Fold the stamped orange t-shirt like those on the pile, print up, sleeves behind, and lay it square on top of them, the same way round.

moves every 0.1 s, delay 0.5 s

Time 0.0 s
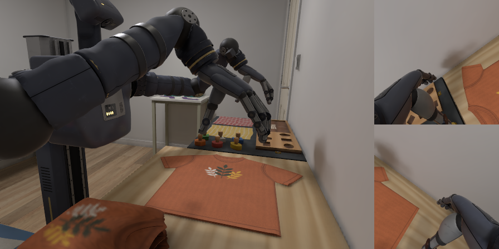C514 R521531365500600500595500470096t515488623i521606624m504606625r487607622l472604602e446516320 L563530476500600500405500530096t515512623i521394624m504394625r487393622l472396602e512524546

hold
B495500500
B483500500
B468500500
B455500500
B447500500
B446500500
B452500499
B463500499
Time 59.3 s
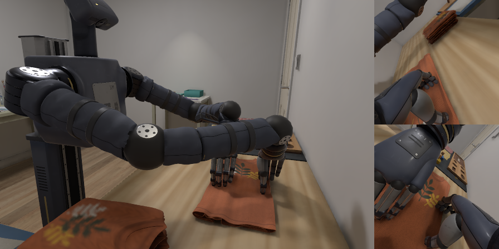C514 R558585414501600501530499595072t515503624i521590625m504590625r487589622l472592608e479540365 L525585424500600499530501595071t515496624i521411626m504410625r487412622l473411609e511552521

Rt501517499i499490500m500493500r500496500l500497500 Lt500499500i500501500r500501500l500501500
Rt501512499i500491500m500493500r500494500l500495500 Lt500501500i500501500m500503501r500498500l500497500
R500502499t500506499m500494499r500493500l500493500 Lt500497500i500502500m500501501r500502500l500501500
Rm500495500r500493500l499496500 Lt501491499i500505499m500502500
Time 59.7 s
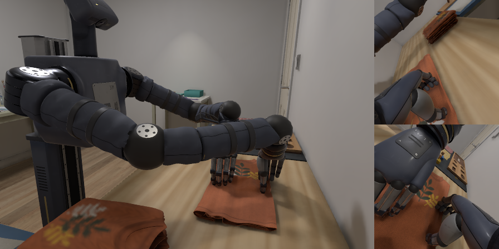C514 R558585414500600501530499595063t515510625i521588625m504589625r487585622l472587610e479540365 L525585425500600499530501595059t515488624i521415625m504413625r487417622l473416609e511552521

Rt499497500m500498500r500497500l500498500 L501503501t501483498i500508499m500504499
Rt499492501i500501500m500501501r500502500l500502500 Lt501480497i500511499m500506499r500502500l500503500
R500502499t499489501i500503500r500505500l501504500 Lt501487498i500508500m500506500r500504500l500504500
Rt500489501m500502500 Lt500496500m500505501r500506500l500506500
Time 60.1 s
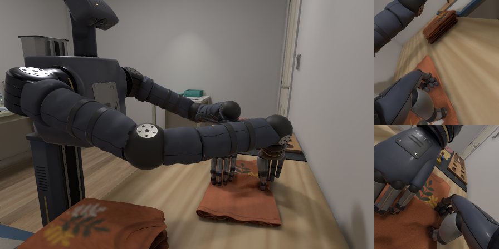C514 R558585414500600501530499595040t516525624i521579626m504581625r487580622l473582610e479540365 L525585425500600499530501595058t515488624i521417625m504415625r487418622l473416609e511552521

Rt500490501i500503500m500502500 Lt500502501m500505501r500507500l500506500
Rt500492501i500503500 Lt499504501l500505500
Lr500504500l500504500
Rt500499500i500501500r500498500l500497500 Lt500503501r500503500l500503500
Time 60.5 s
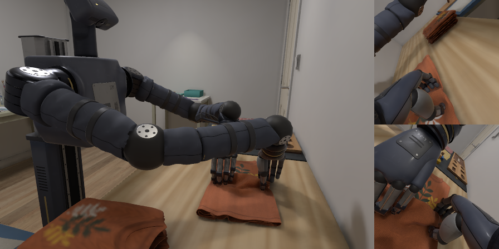C514 R558585414500600501530499595041t515522624i521577625m504579625r487577622l472580610e479540365 L525585425500600499530501595035t516472623i521426625m504419624r487421622l473420609e511552521

Rt501507499i500497500m500499500r500494500l500494500 Lt500504501i500498500r500499500l500499500
Rt501516498i500492499m500496499 Lt500508501i500495500m500499500r500495500l500494500
Rt502523496i500489499m500494499 Lt500511501i500493501m500498501r500491500l500491500
Rt501519497i500490499m500494499r500498500l500498500 Lt500511501m500497501
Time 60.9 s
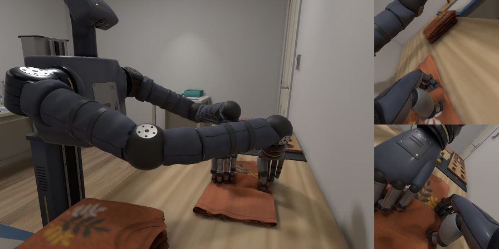C514 R557585414500600501530499595053t515512625i521580625m504581625r487580622l473583610e479540365 L525585425500600499530501595031t515472623i521429625m504424625r487429622l472427609e511552521

Rt500509499m500495500r500496500l500496500 Lt500509501
Rt499499501r500494500l500494500 Lt500507500i500497500
Rt499496502m500497501r500494500l500494500 Lt500506500m500497501
Rt499496501 Lt500502500i500500499m500500501r500502500l500502500
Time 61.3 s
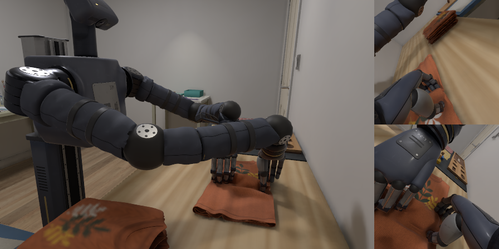C514 R557585414500600501530499595042t515520624i521576625m504578625r487575622l473577610e479540365 L525585425500600499530501595036t515476624i521426625m504424625r487427622l472425609e511552521

Rt500494501i500501500m500500501r500500499l499500500 Lt500495500i500502500r500507500l500506500
Rt499490501i500504501m500503500r500505500l500505500 Lt501488499i500506500m500502500l500506500
Rt500488501i500506501m500505500r500508500l500508500 Lt501482497i500508499m500503499
Rt500489501i500506501r500507500 Lt501484497i500508499m500504499l500502500
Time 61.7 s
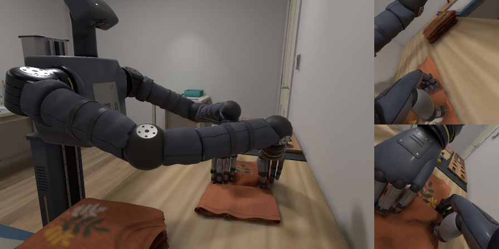C514 R557585414500600501530499595024t516532622i521570624m504572624r487570622l473573610e479540365 L525585425500600499530501595048t515485624i521422626m504423625r487421622l472420609e511552521

Rt500491501i500505500m500504500 Lt500492499m500504500r500503500l500503500
Rt500493501i500504500 Lt500500501i500502500r500503500l500504500
Rt500494501i500504500 Lt500503502m500503501r500504500l500504500
Rt500499501i500499501m500498501r500498500l500498500 Lt500503501r500503500l500503500
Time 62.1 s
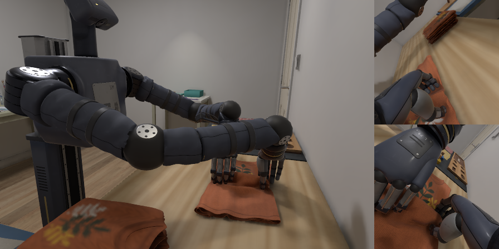C514 R557585414500600501530499595031t515526623i521571625m504573625r487571622l472573610e479540365 L525585425500600499530501595041t515480624i521425625m504424625r487427622l472425609e511552521

Rt500507499i500497500m500499500r500495500l500496500 Lt500504501i500499501m500501501r500501500l500501500
Rt501516497i500492499m500497499 L501502502t500507501i500497501m500499501r500496500l500496500
Rt502524495i500489498m500495499l500497500 Lt500509501i500495501m500498500r500493500l500493500
Rt501516497i500492499r500498500l500498500 Lm500498500
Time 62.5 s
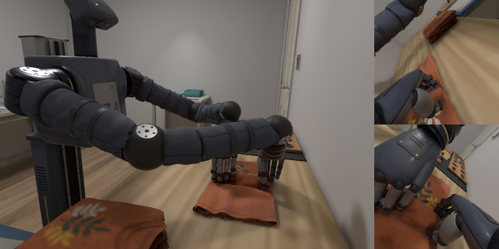C514 R557585414500600501530499595044t515517624i521576625m504577625r487576621l473578610e479540365 L525585425500600499530501595026t516470623i521431624m504427624r487430622l472429609e511552521

Rt500506499r500497500l500496500 Lt499507500i500496500m500498500
R500501499t499498501m500498500r500495500l500495500
Rt499495502r500495500l500495500 Lt500505501
Rt499494502i500500501 Li500498500m500499501
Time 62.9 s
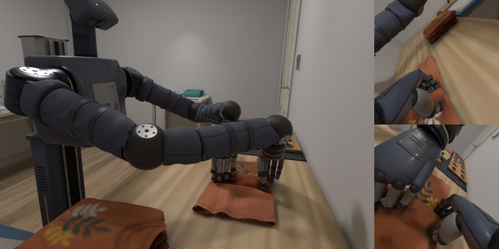C514 R557585414500600501530499595033t515526623i521572625m504575625r487572621l472574610e479540365 L525585425500600499530501595031t515474624i521430625m504428625r487430622l472428609e511552521

Rm500500501 Lt500499500i500501500m500501500r500502500l500502500
Rt500495502i500501501r500501500l500501500 Lt501492499i500504500r500505500l500505500
Rt500493501i500503500m500501501r500504500l500504500 Lt501484497i500508499m500503499r500505500l500505500
Rt500491501i500504500m500502500r500506500l500506500 Lt502480495i500510498m500505499r500504500l500504500
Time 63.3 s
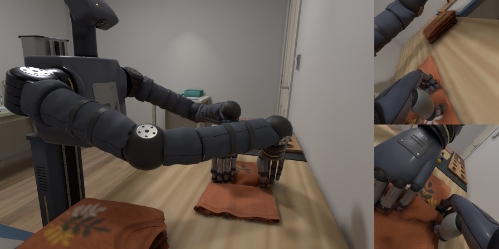C514 R557585414500600501530499595019t516535622i521568624m504570624r487568621l472570610e479540365 L525585425500600499530501595040t515480624i521426625m504426625r487426622l472424609e511552521

Rt500491501i500504500r500505500 Lt501485496r500503500l500503500
Rt500492501i500504500 Lt500496499i500504499m500503500r500504500l500504500
Rt500498500i500502500r500498500l500498500 Lt499503502i500500501m500502501r500504500l500504500
Rt500504500i500498500m500499500r500495500l500495500 Lt499506502i500499501
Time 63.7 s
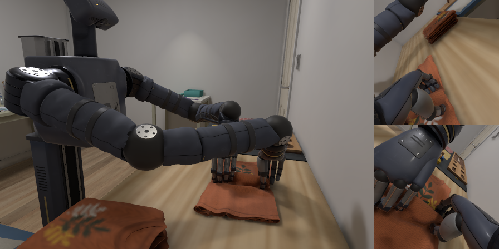C514 R557585414500600501530499595023t515530623i521568625m504570625r487566621l472568610e479540365 L525585425500600499530501595036t515478624i521428625m504427625r487429622l472427609e511552521

Rt500510499i500495500m500498500 Lt499506502i500498501r500503500l501502500
Rt501515497i500492499m500496499 Li500499501m500501501r500503500l501503500
Rt501518495i500491498m500495499r500498500l500498500
Rt501515495i500491498m500495499r500497500l500497500 Lt500501500
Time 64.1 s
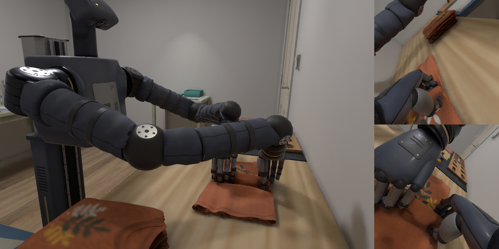C514 R557585414500600501530499595033t515523624i521571625m504572625r487572621l472574610e479540365 L525585425500600499530501595014t516463621i521436623m504431624r487433622l472431609e511552521

Rt501510497m500496500r500497500 Lt500498500i500501500m500502500r500501500
R500501499i499494499m500497500r500497500l500497500 Lt501493499i500504499m500503500r500501500
Rt501508497i499492498m500496499l500497500 Lt501487497i500507498m500505499
Rt501510497i499491498m500496499r500498500 Lt502480492i500511496m500507498r500502500l500501500
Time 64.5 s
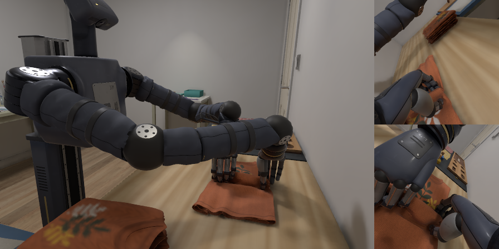C514 R557585414500600501530499595019t516534623i521566625m504569624r487567621l472569610e479540365 L525585425500600499530501595020t515468623i521435625m504432625r487436622l473435609e511552521

Rt501513495i500489497m500495499r500498500l500498500 L500502501t502479491i500512496m500508498r500503500l500502500
Rt502516493i500488496m500495499r500498500l500498500 Ll500503500
Rt502519491i500486495m500493498r500497500l500498500 Lt503481491i499511496m500506498
Rt503521490i499484495m500493498l500498500 Lt503478490i499513496m500507498r500502500l500502500
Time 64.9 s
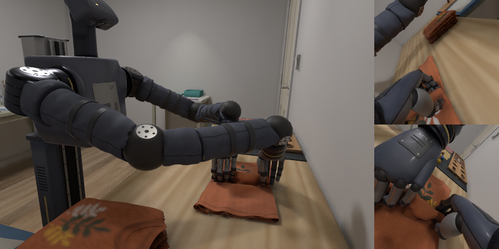C514 R557585414500600501530499595006t516542620i521563624m504564624r487563621l472566610e479540365 L525585425500600499530501595015t516465623i521437625m504434625r487437622l473436609e511552521

Rm500493497r500498500 Li499514495r500503499l500502500
R500502499t503522489i499483494m500492497r500498500l500498500 L501501501t503478489m501508498
Ri499482493r500498500 Lt503477488i499516494m501509497r500503499l500502500
Rm501492497l501498500 L501502501r500503500l500502500
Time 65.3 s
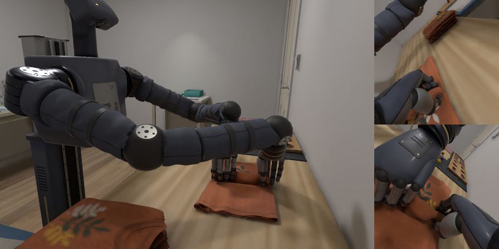C514 R557585414500600501530499595004t516543621i521562624m504563624r487561621l472563610e479540365 L525585425500600499530501595004t516459621i521441624m504438624r487440622l473438609e511552521

Rt503523488m501492497 Lt503476488
Rr500499500 Lm500509497
Ri501481493m500492497 Li499516494r501503499l500501500
Lt503475488
Ri500481493m500491497l500499500 Li498517494l500501500
Rr500499500 Li498517493m501509497r500503499l500501500
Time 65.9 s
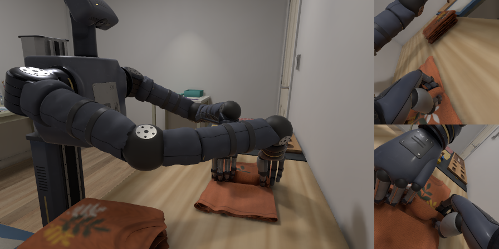C514 R557585414500600501530499595002t516544621i519562625m504561624r487558622l473559610e479540365 L525585425500600499530501595003t516458621i521441624m504440624r487442622l473442609e511552521

Lt503474487i498518493m501510497l500502500
Lr500504500
Rt503524488 Lm500510496
Lt504473486m500510496
Ri499480493r500499500 Li500519492
Rm501491497l500499500
R501501499t503524487 L501501501
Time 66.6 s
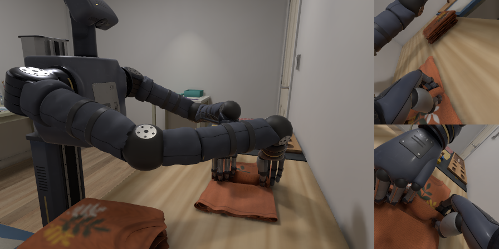C514 R557585414500600501530499595002t516544621i521562625m504561625r487556622l473558610e479540365 L525585425500600499530501595003t515458622i520441625m505441625r487443623l473444609e511552521

R501498499m501490496r500499500 L501498501l500501500
R501495500t503525487i500479492 L501495501
R500492500 L500492500m500510496r500503499
R500489500r500499500l500499500 L500489500
R500488500 L499488500
R500487500m500490496e502490497 L499488500t505472486
R500487500 L500487500
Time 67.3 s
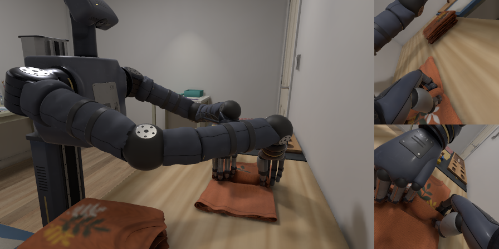C514 R557584414500600501530499595002t516544622i520562626m504560625r487555622l473557610e479540365 L525584425500600499530501595002t515458622i518441625m504441625r487444623l472445609e512551521

R500486500 L500486500
R500486501 L500486500m501510496
R500485500 L500486500
R500486500 L500486500
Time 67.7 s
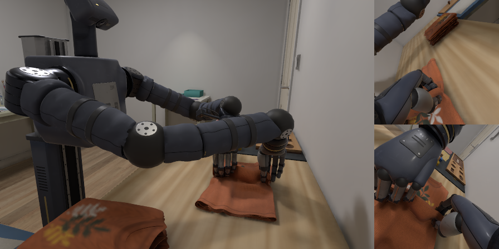C514 R557580414500600501530499595002t516544622i520562626m505560625r487554622l473556610e479537364 L525580425500600499530501595002t514459622i518441625m503441625r487445623l472445609e513549521

R500486500499500500500t503526486 L499486500
R500486500 L499486500501500500500i502520492r501503499
R500487501 L499486500
R500488500 L500487499
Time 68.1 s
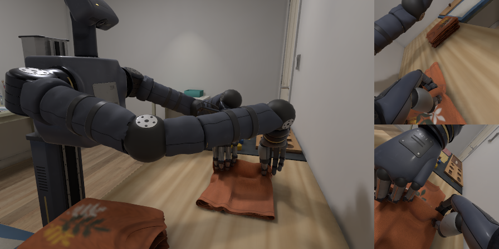C514 R557574414500600501530499595002t516544622i520562626m504560625r487554622l473556610e480534363 L525574425500600499530501595002t514458622i518441625m503441625r487445623l472445609e514547520

R500488500 L500488500m501511495l500501500
R500489500 L500489500
R499490500 L500490500
R499491500 L500492500t504471485
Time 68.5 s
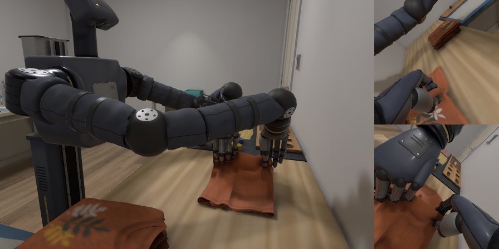C514 R558568413500600500530500595002t516544622i520562626m504560625r487554622l473556610e480531363 L525568426500600500530500595002t515458622i519441625m503441625r487445623l472445609e515544519

R500494500 L500494500
R500497500
hold
hold
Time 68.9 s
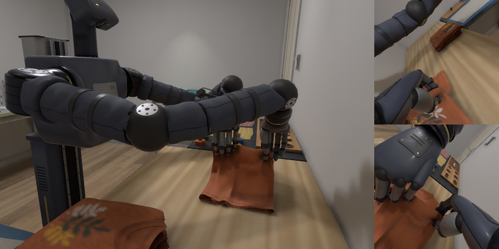C514 R558563414500600500530500595002t516544622i520562626m504560625r487554622l473556610e481528363 L525563425500600500530500595002t515458622i520441625m504442625r487446623l472446609e516542518

hold
hold
R500497500 L499497500e501494502
R500492500e500491500 L499492500e501489502
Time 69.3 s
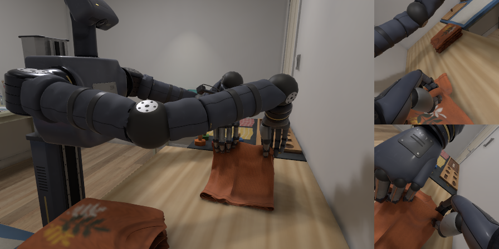C514 R557561414500600500530500595002t516544622i520562626m504560625r487554622l473556610e481528363 L525561425500600500530500595002t515458623i520441625m504441625r487446623l472446609e516541518

R500486500e500484500 L500486500e500485501
R500481500e500480500 L499481500e500481500
R499477500e500478500 L499476500e500478500
R499474500e501476501 L500473500e501477499
R500474500e501476501 L500474500e501477499
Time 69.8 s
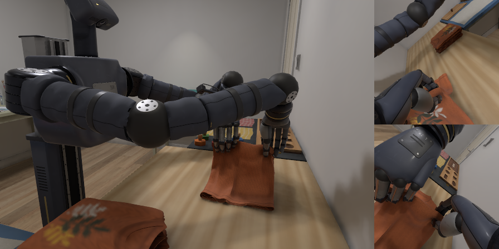C514 R558559414500600500530500595002t516544622i520562626m504560625r487554622l473556610e481526363 L525559425500600500530500595002t515458623i520441625m504441625r487446623l472446609e517539519

R500479500e500479501 L500479500e500479500
R500479500e500479500 L500479500e500479500
R500478500e500479500 L500478500e500479500
R500480500e500479500 L499480500e500479501
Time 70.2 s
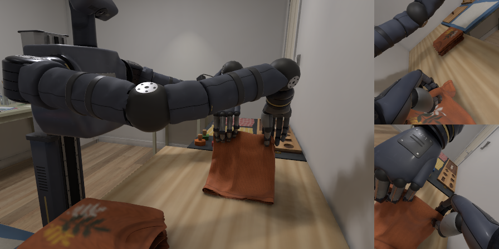C514 R557549413500600500530500595002t516544622i520562626m504560625r487554622l473556610e481516363 L525549425500600500530500595002t515458623i520441625m504441625r487446623l472446609e517530518

R499481500e500480500 L499481500e500480501
R499480500e500480500 L500480500e500480500
R500478500e500479501 L500478500e500479500
R500478500e500478501 L500477500e500478500
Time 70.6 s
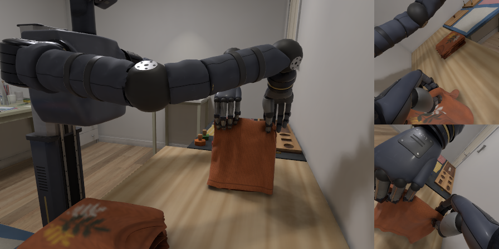C514 R558540413500600500530500595002t516544622i520562626m504560625r487554622l473556610e481507363 L525540425500600500530500595002t515458623i520441625m504441625r487446623l472446609e517520518

R500477500e500477500 L500477500e500477500
R499477500e500477500 L499478500e500478500
R500479500e500478500 L499479500e500478501
R500483500e500481500 L500483500e499480501
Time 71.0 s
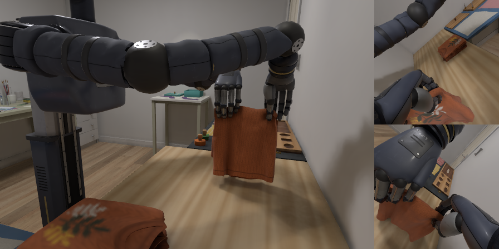C514 R558531413500600500530500595002t516544622i520562626m504560625r487554622l473556610e481498363 L525531425500600500530500595002t515458623i520441625m504441625r487446623l472446609e517511518

R500488500e500485500 L500488500e499485501
L500494500
R500499500
R500499500
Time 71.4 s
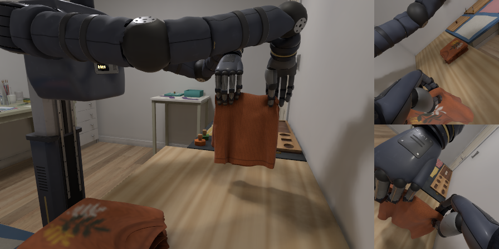C514 R557521413500600500530500595002t516544622i520562626m504560625r487554622l473556610e481489363 L525521425500600500530500595002t515458623i520441625m504441625r487446623l472446609e517502518

L500499500
hold
hold
hold
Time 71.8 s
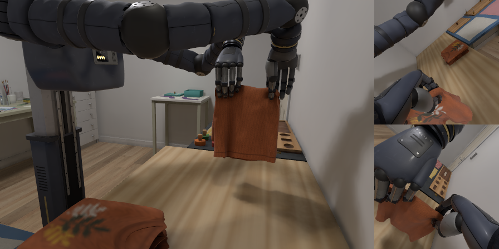C514 R557519414500600500530500595002t516544622i520562626m504560625r487554622l473556610e481485363 L525518425500600500530500595002t515458623i520441625m504441625r487446623l472446609e517498519

hold
hold
hold
hold
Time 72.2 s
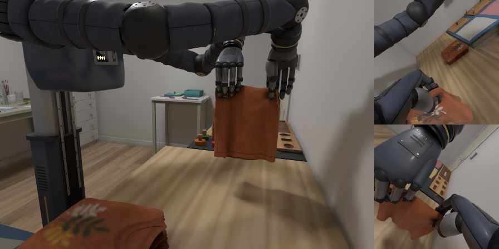C514 R557518414500600500530500595002t516544622i520562626m504560625r487554622l473556610e481485363 L525518425500600500530500595002t515458623i520441625m504441625r487446623l472446609e517498519

hold
hold
hold
hold
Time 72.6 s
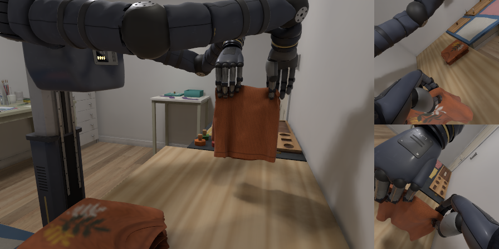C514 R558518414500600500530500595002t516544622i520562626m504560625r487554622l473556610e481485363 L525518425500600500530500595002t515458623i520441625m504441625r487446623l472446609e517498519

hold
hold
hold
hold
hold
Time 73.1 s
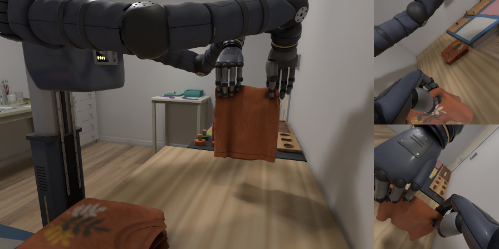C514 R558518414500600500530500595002t516544622i520562626m504560625r487554622l473556610e481485363 L525518425500600500530500595002t515458623i520441625m504441625r487446623l472446609e517498519

R500500500500502500500 L501499502500502500500
R500499500500504500500 L502499504500504500500
R500499500500505500500 L503499506500505500500
R500499500500505500500 L503500507500505500500
R500500500500506500500 L503500507500506500500
R501500500500507500500 L504499507500507500500
R501499500500508500500 L504499508500508500500
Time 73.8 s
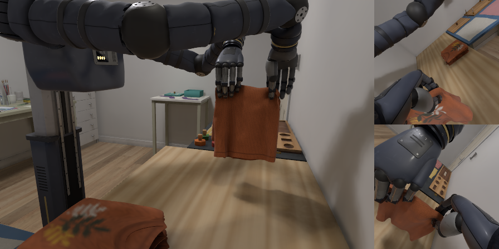C514 R558518414500600500532500595002t516544622i520562626m504560625r487554622l473556610e481485362 L526518426500600500532500595002t515458623i520441625m504441625r487446623l472446609e517498519

R500499500500508500500i500479492 L504499508500508500500
R500499500500508500500 L505499509500508500500
R500499501501508500500r500499500 L506499509500508500500
R500499501501509500500 L506499509500509500500
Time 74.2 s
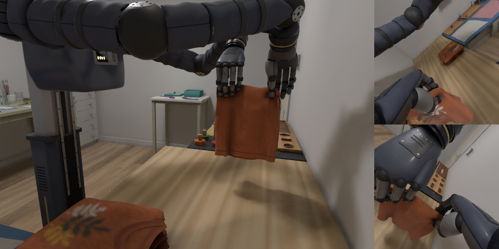C514 R558518414500600500540500592002t516544622i520562626m504560625r487554622l473556610e480486361 L527518429500600500540500592002t515458623i520441625m504441625r487446623l472446609e517498519

R499499501500509500500l500499500 L506499509501509500500
R499499500500509500500 L506499509501509500500
R499499501500509499500 L506499510500509500500
R499500501500509500500 L506499510500509500500
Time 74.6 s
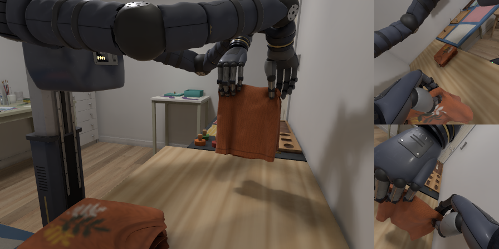C514 R558518414500600500551500586002t516543622i522561626m504560625r487554622l473556610e479486358 L529518432500600500551500586002t516458623i520441625m504442625r487446623l472446609e517497519

R499499502500509500500 L507499509500509500500
R499499502500509500500 L507499509500509500500
R499499501500509500500e498495495 L507499509500509500500
R499499501500509500500 L507500508501509499500
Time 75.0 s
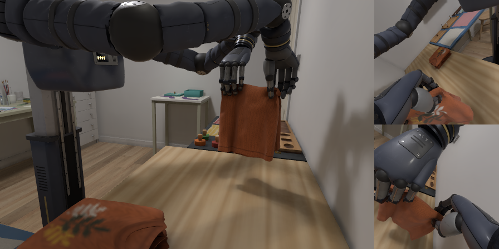C514 R558518414500600500562500578002t516543622i522561626m504560625r487554622l473555610e477486356 L532518436500600500562500578002t516458623i520441625m504442625r487446623l472446609e517496519

R499498501500509500500 L506500508501509499500
R498500502500508500500t504527486m500489495 L506499507500508500500
R498499502500508500500 L506499507500508500500
R499499502500508500500 L506499507500508500500e502492498
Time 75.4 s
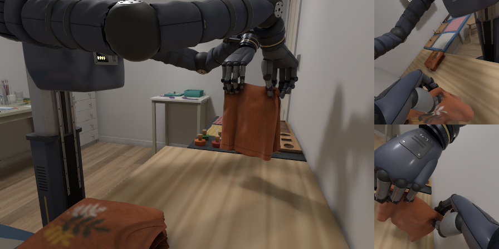C514 R558518415500600500572500569002t516543622i522561626m504560625r487554622l473555610e476486354 L535517440500600500572501569002t516458623i520441625m504442625r488446622l472446609e518495517

R499499501500507500500i497479492 L506499506500507500500e503488499
R498500501500506500500 L506499506500506500500e502490500
R498500502500506500500 L505500505501506500500e502491498
R499500502499505500500 L504500504501505500500e502493497
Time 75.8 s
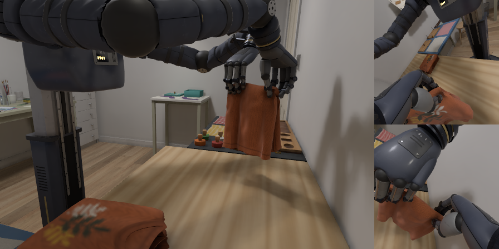C514 R557517415500600500580500560002t515543622i522561626m504560625r487554622l473555610e476485353 L538517444500600500580500560002t517458623i519441625m504442625r488446622l472446609e518494515

R499499501499504500500 L503499503500504500500e502493498
R499499501500503500500 L502499502500503500500e501495499
Le500496501
hold
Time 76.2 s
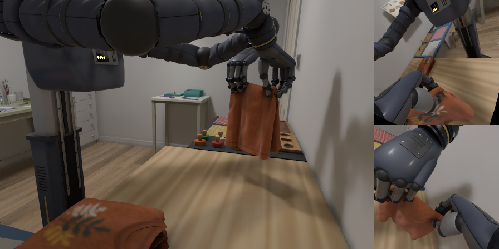C514 R557517416500600500586500551002t514543622i519561626m503560625r487553622l473555610e476484353 L541517446500600500586500551002t517458622i519441625m504442625r488446622l472446609e519489515

hold
hold
hold
B500500499
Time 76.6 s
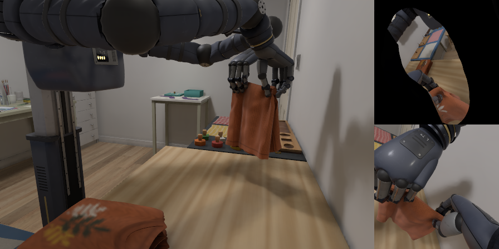C514 R556517417500600500589500546002t513543622i518561626m503560625r487553622l473555610e476484353 L542517447500600500589500546002t517458622i519441625m504442625r488446622l472446609e520487514

B500500493
B500500482
B500500469
R499500497 B500500458
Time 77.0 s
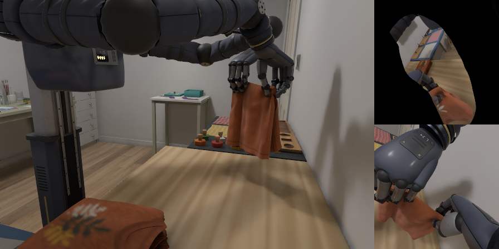C514 R556517417500600500589500546002t513543622i518561626m503560625r487553622l473555610e476484353 L542517447500600500589500546002t517458622i519441625m504442625r488446622l472446609e520487515

R499500496 L499500497 B500500448
B500500440
Ri502479491 B500500433
R499499499 B500500428
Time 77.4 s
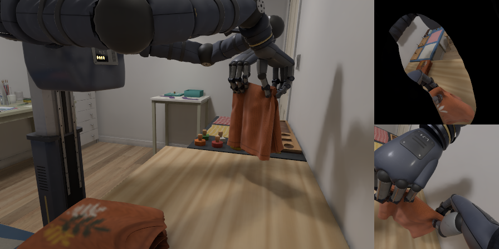C514 R554517410500600500591500542002t513543622i518561626m503560625r487553622l473555610e471484350 L542517441500600500591500542002t517458622i519441625m504442625r488446622l472446609e523487509

L499499499 B500500423
L499499499 B500500421
Rr500499500 B500500421
B500500423
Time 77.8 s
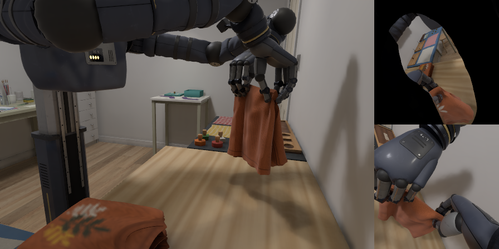C514 R544517384500600500597500525002t513543622i519561626m503560625r487553622l473555610e452484340 L537517417500600500597500525001t518458622i519441625m504442625r488446622l472446609e530487488

Rt505528485 B500500425
L500499501499500500500 B500500430
B500500437
R500500501i496480492 L500500501 B500500446
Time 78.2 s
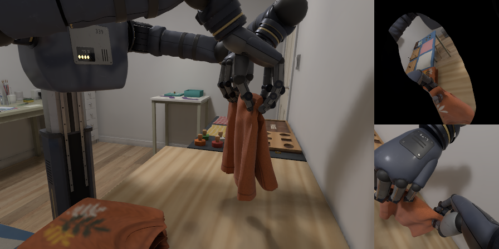C514 R524517353500600500600500502002t515543622i524560626m503560626r487553622l473555610e424484332 L525517387500600501600500502001t518457622i519441626m504442625r488447622l472446609e535487458

B500500455
L501500502 B500500465
R502499502m501488495 B500500476
Rl500499500 B500500488
